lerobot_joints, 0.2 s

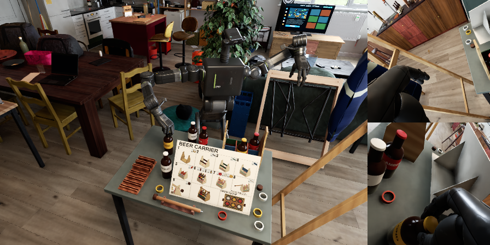R joints 77 81 -76 93 114 -62 -47, 440 -407 163, 0 0 -100, 61 79 0, 19, tips 15 27 124, 24 61 126, 6 60 126, -10 40 61, -21 40 55. L joints 18 119 22 113 114 -79 31, 337 355 460, 0 0 -100, -100 0 0, 96, tips 15 12 123, 24 -105 124, 6 -106 125, -10 -40 66, -21 -39 60. Torso joints 314. Base. Camera 1476 -379 993, -81 5 -59, 6 100 1
{"right_j1.pos": 77.2, "right_j2.pos": 80.7, "right_j3.pos": -76.4, "right_j4.pos": 93.3, "right_j5.pos": 113.6, "right_j6.pos": -62.2, "right_j7.pos": -46.9, "right_grip.pos": 20, "right_thumb_x.pos": 15.1, "right_thumb_y.pos": 26.6, "right_thumb_z.pos": 124.4, "right_index_x.pos": 23.6, "right_index_y.pos": 60.7, "right_index_z.pos": 125.8, "right_middle_x.pos": 5.7, "right_middle_y.pos": 60.0, "right_middle_z.pos": 125.5, "right_ring_x.pos": -10.0, "right_ring_y.pos": 39.8, "right_ring_z.pos": 60.8, "right_little_x.pos": -21.1, "right_little_y.pos": 39.8, "right_little_z.pos": 54.9, "left_j1.pos": 17.6, "left_j2.pos": 118.6, "left_j3.pos": 21.9, "left_j4.pos": 112.6, "left_j5.pos": 114.2, "left_j6.pos": -78.8, "left_j7.pos": 30.9, "left_grip.pos": 100, "left_thumb_x.pos": 15.1, "left_thumb_y.pos": 12.3, "left_thumb_z.pos": 123.0, "left_index_x.pos": 23.9, "left_index_y.pos": -105.4, "left_index_z.pos": 124.4, "left_middle_x.pos": 6.1, "left_middle_y.pos": -106.2, "left_middle_z.pos": 125.3, "left_ring_x.pos": -9.7, "left_ring_y.pos": -40.4, "left_ring_z.pos": 66.4, "left_little_x.pos": -21.3, "left_little_y.pos": -38.8, "left_little_z.pos": 60.0, "t1.pos": 313.7, "forward.pos": 0.0, "left.pos": 0.0, "turn_left.pos": 0.0}

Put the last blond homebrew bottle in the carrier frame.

{"right_j1.pos": 78.5, "right_j2.pos": 80.3, "right_j3.pos": -75.3, "right_j4.pos": 93.6, "right_j5.pos": 113.0, "right_j6.pos": -64.0, "right_j7.pos": -45.1, "right_grip.pos": 4, "right_thumb_x.pos": 16.6, "right_thumb_y.pos": 46.0, "right_thumb_z.pos": 118.9, "right_index_x.pos": 21.9, "right_index_y.pos": 50.2, "right_index_z.pos": 122.5, "right_middle_x.pos": 5.5, "right_middle_y.pos": 50.7, "right_middle_z.pos": 121.5, "right_ring_x.pos": -10.0, "right_ring_y.pos": 40.3, "right_ring_z.pos": 58.2, "right_little_x.pos": -20.8, "right_little_y.pos": 39.7, "right_little_z.pos": 53.9, "left_j1.pos": 17.7, "left_j2.pos": 118.5, "left_j3.pos": 21.8, "left_j4.pos": 112.6, "left_j5.pos": 114.2, "left_j6.pos": -78.8, "left_j7.pos": 30.8, "left_grip.pos": 100, "left_thumb_x.pos": 15.0, "left_thumb_y.pos": 12.0, "left_thumb_z.pos": 123.1, "left_index_x.pos": 23.1, "left_index_y.pos": -105.7, "left_index_z.pos": 124.2, "left_middle_x.pos": 6.1, "left_middle_y.pos": -106.2, "left_middle_z.pos": 125.3, "left_ring_x.pos": -9.6, "left_ring_y.pos": -40.6, "left_ring_z.pos": 66.3, "left_little_x.pos": -21.4, "left_little_y.pos": -39.5, "left_little_z.pos": 59.4, "t1.pos": 313.8, "forward.pos": 0.2, "left.pos": -0.1, "turn_left.pos": 0.0}
